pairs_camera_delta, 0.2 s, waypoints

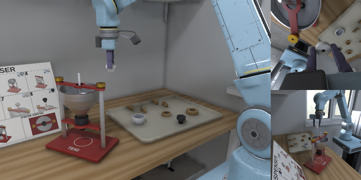R -86 -86 755, 0 96 30, 4 -30 95, 35. Base. Camera 441, 1 -95 -30

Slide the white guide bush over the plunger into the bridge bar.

position x=-46 y=-18 z=-27 rotation rx=+0.0 ry=+1.4 rz=+0.4 grip=-35 | base forward=+0 left=+0 turn_left=+0.0
